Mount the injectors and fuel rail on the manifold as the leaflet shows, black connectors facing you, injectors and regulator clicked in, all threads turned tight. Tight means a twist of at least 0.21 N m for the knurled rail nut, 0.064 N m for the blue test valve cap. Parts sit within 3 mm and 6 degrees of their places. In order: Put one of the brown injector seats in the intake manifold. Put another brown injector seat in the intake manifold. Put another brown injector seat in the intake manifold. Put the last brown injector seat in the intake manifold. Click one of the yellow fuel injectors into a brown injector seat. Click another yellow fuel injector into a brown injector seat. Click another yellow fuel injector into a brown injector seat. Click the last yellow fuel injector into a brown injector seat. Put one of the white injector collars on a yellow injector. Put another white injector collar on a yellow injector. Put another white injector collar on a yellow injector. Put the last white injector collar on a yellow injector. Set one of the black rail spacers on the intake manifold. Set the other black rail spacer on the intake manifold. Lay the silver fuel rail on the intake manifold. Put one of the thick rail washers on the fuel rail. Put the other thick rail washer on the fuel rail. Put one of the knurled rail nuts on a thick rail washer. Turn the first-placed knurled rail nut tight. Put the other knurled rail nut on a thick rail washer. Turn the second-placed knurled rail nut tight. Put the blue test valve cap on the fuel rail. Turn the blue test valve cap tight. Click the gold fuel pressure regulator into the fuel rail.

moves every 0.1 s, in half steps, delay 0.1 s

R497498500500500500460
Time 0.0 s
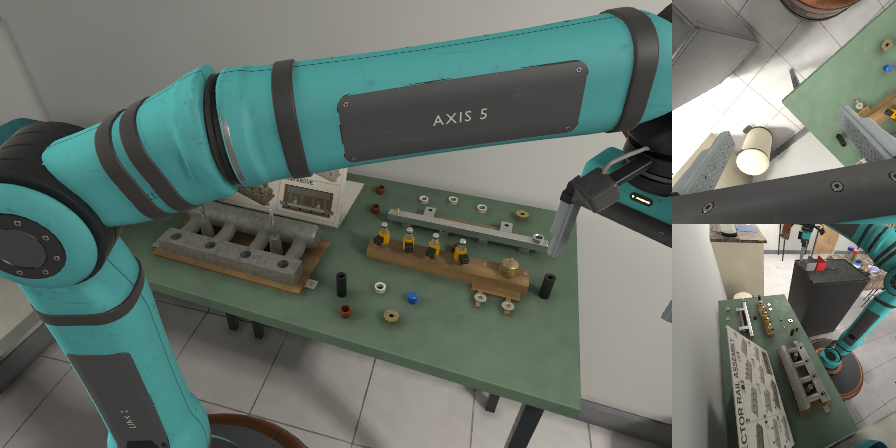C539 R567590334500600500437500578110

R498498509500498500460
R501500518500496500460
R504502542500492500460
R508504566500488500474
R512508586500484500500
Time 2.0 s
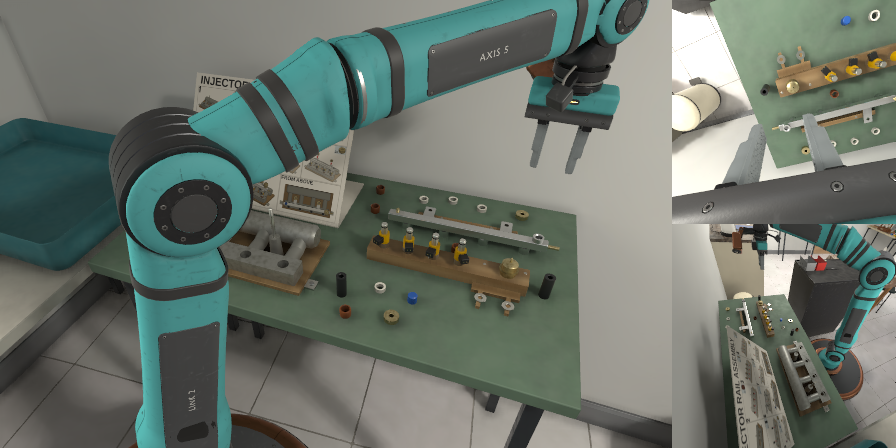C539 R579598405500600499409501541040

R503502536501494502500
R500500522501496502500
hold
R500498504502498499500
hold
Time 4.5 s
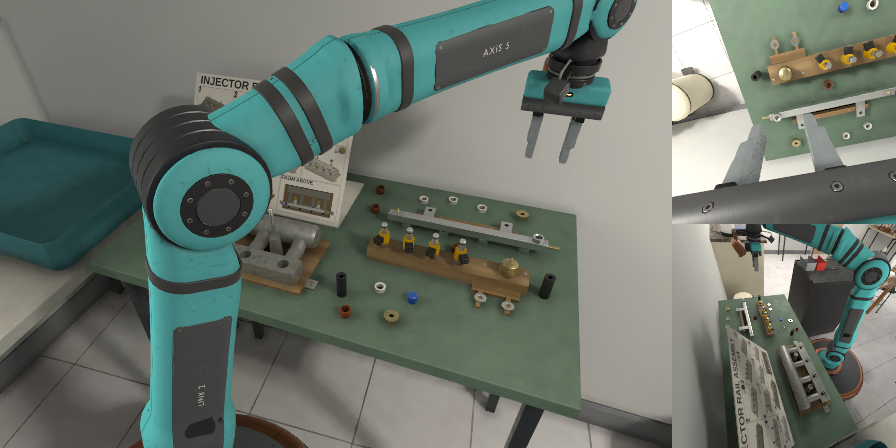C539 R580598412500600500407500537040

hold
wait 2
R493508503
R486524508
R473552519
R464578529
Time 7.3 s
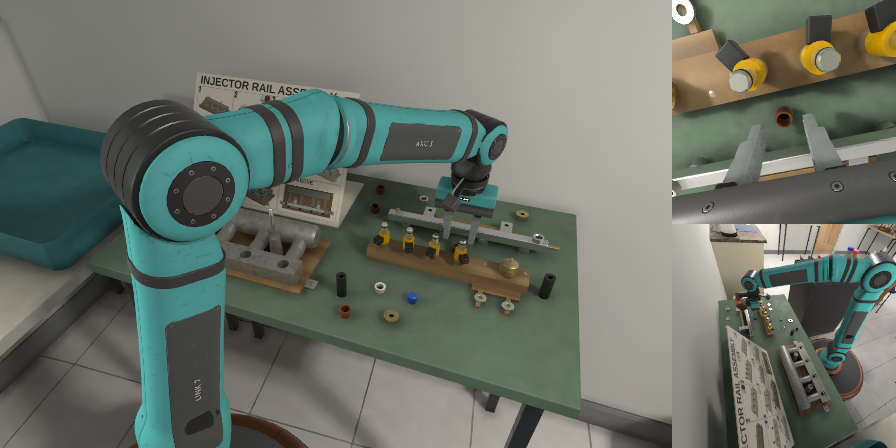C539 R557659433500600500407500536040

R499524498
R497514499
R497508499
hold
hold
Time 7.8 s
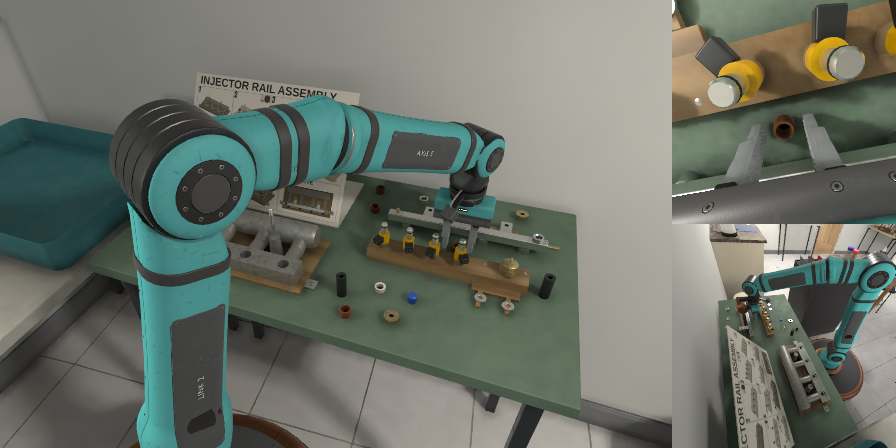C539 R557665433500600500407500536040

R499498498500498500460
hold
hold
hold
hold
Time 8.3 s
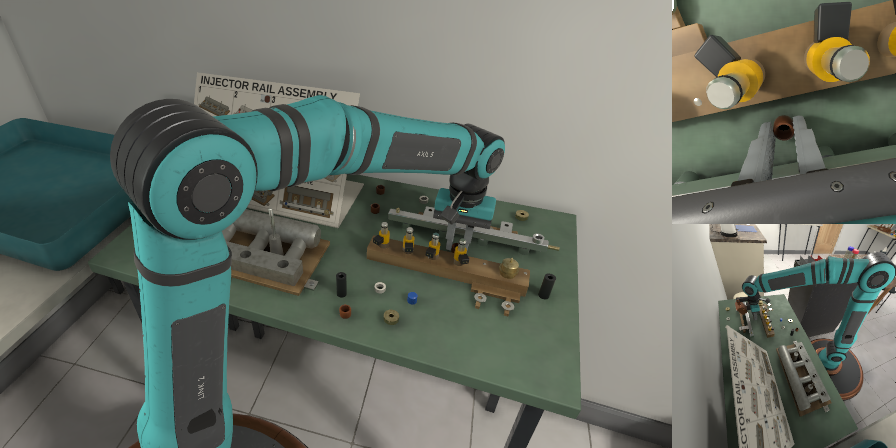C539 R557665433500600500407500536021

hold
R498484501
R497470499
R495452498
R488440496
R473426495
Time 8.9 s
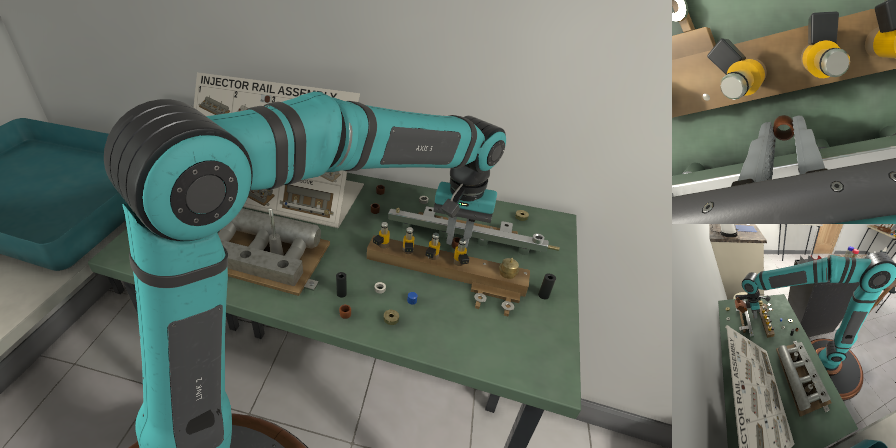C539 R557660433500600500407500536021

R456414491
R435404486500502500500
R421402483
R403414482
R389430479
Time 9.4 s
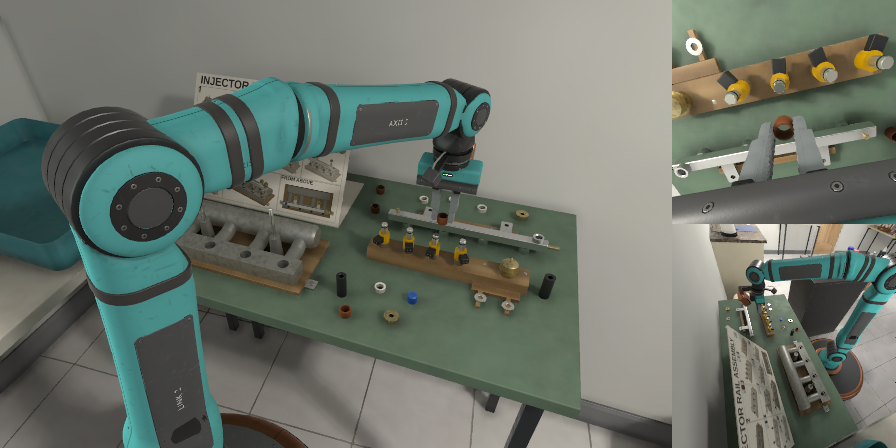C539 R545641430500600500407500536021

R377454475
R369470474
R367486473
R367496473500502500500
R367504473
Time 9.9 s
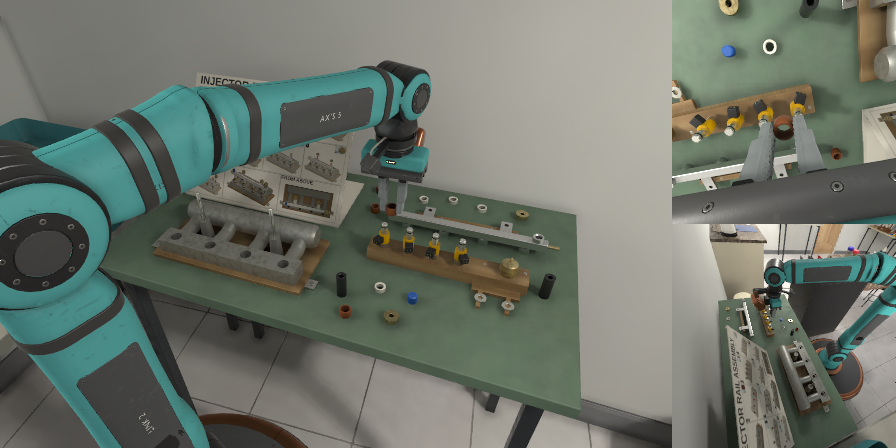C539 R518633425501600499407501537021

R367508473
R366510472
R366510472
R366512472501502502500
R365512474
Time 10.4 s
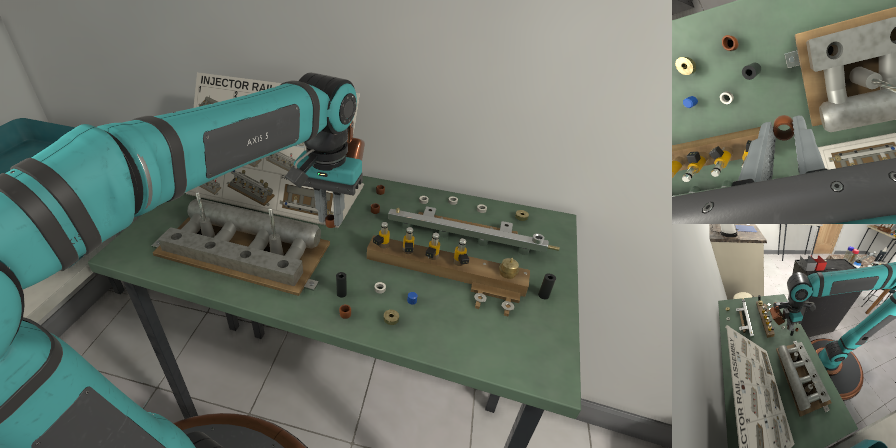C539 R488635420501600499407501537021

R366514483
R365514497
R368514515
R368512531
R370514541501498502500
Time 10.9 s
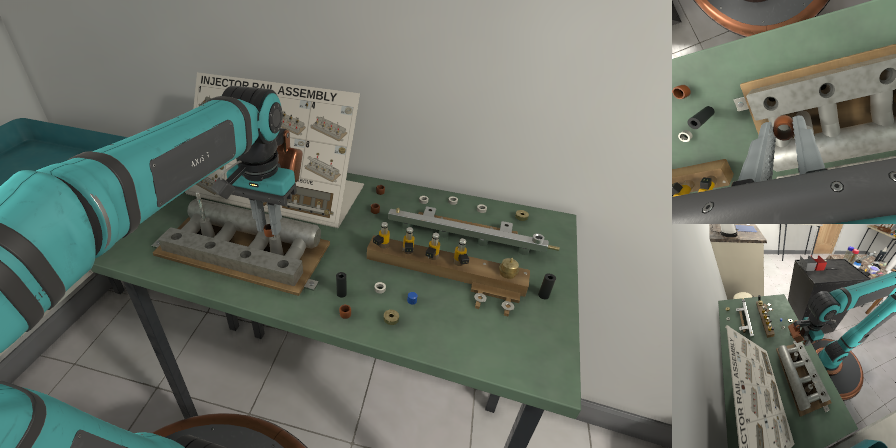C539 R459638418501600500408501538021

R370514547
R371516550
R372518551
R373522549
R373528549501498504500
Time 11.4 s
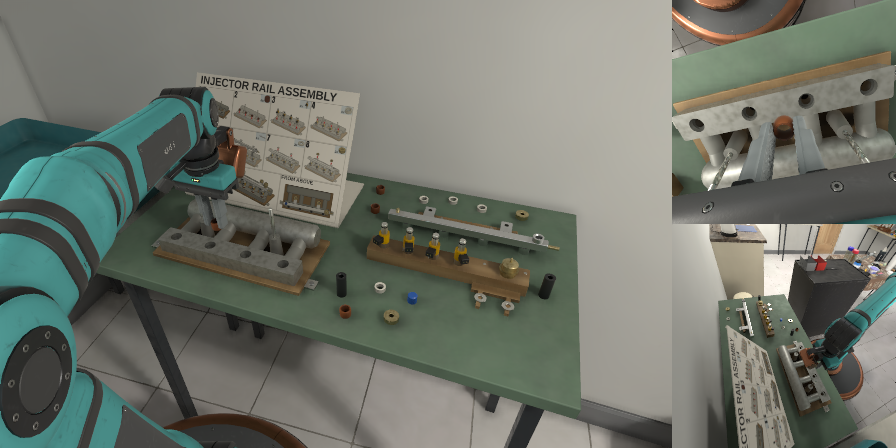C539 R432641429502600500407502537021

R379532546
R388536544
R420538531
R452538519
R481530505
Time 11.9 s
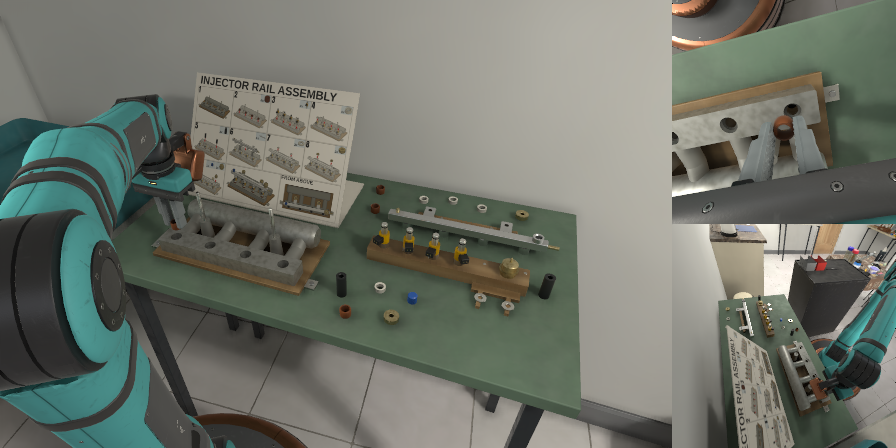C539 R409649438501600500407501536021

R492518501500500500500
R497508499
R499504498
hold
hold
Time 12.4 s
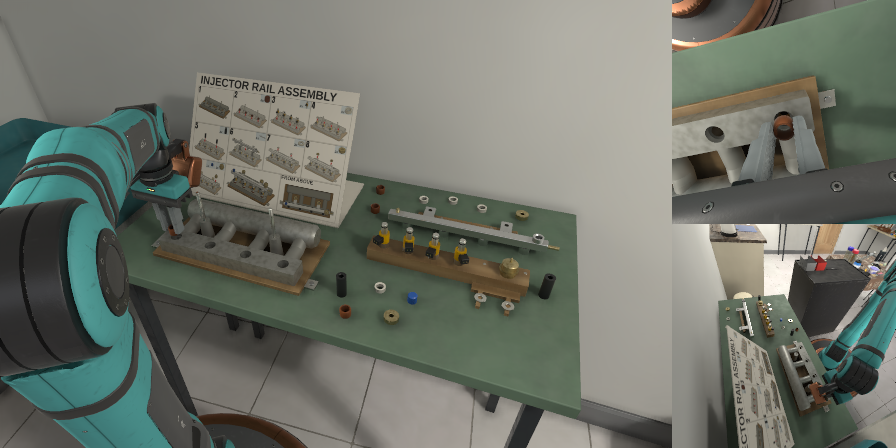C539 R407653438500600500407500536021

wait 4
R501498497
hold
hold
hold
R499506498
R500512500
R500516500
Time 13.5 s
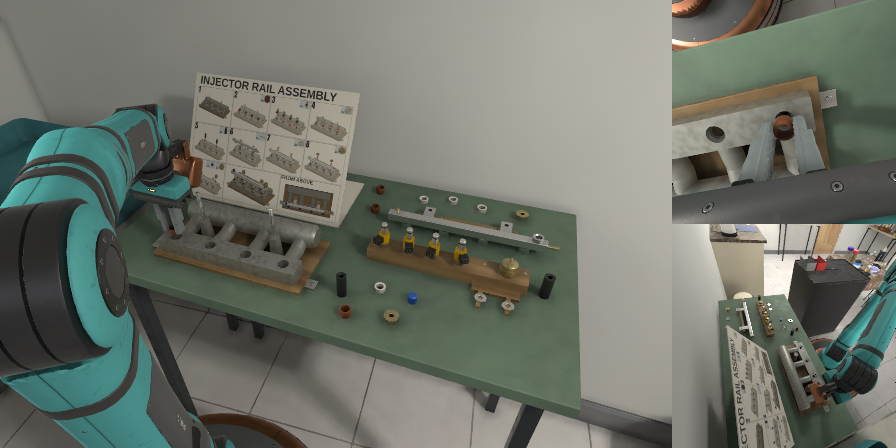C539 R408653438500600500407500536021

R500514500501500502500
R499512498
R499510498
hold
R499502498
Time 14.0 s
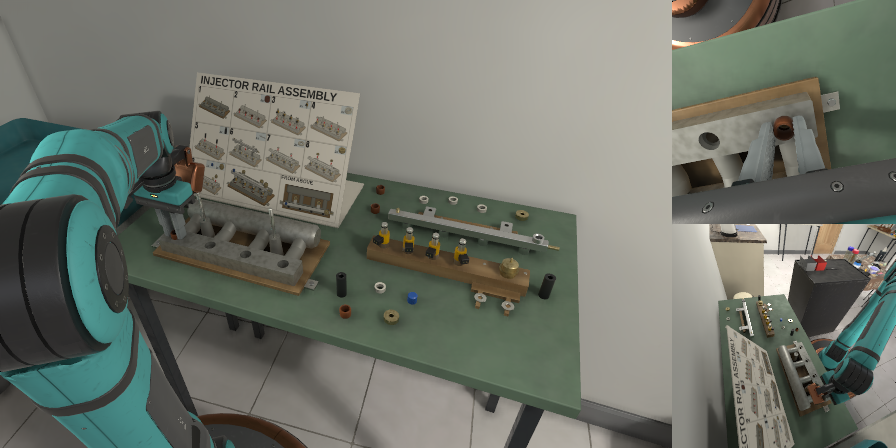C539 R408657438500600500407500536021

hold
hold
hold
R499498498500500500515
hold
hold
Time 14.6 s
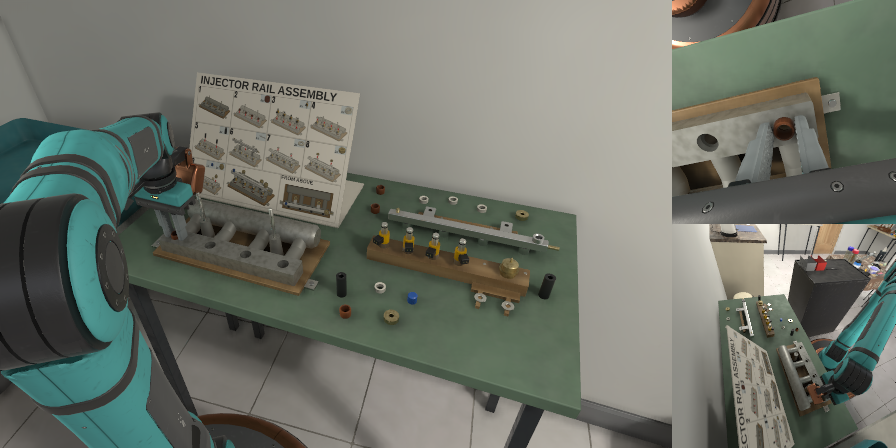C539 R408657438500600500407500536035

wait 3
R499486498
R501472497500500500504
R506454493
R515442490
R544442474
